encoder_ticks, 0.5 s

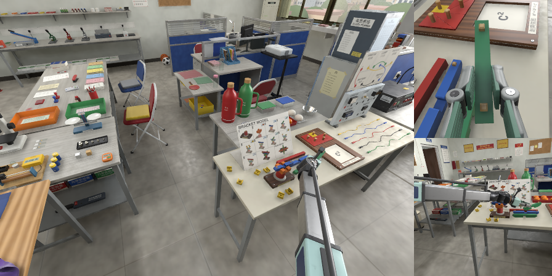R joints -1 75 197 159 -68 -23 -101, 1033 -73 120, 86 -35 -38, -40 -91 -5, 19. Torso joints 704. Base. Camera 33 206 926, 71 32 -63, 42 -91 0
2042,2904,197,159,1276,1788,894,19,704,0,0,2048

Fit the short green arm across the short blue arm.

2081,2912,157,120,916,2213,1082,0,704,0,0,2048
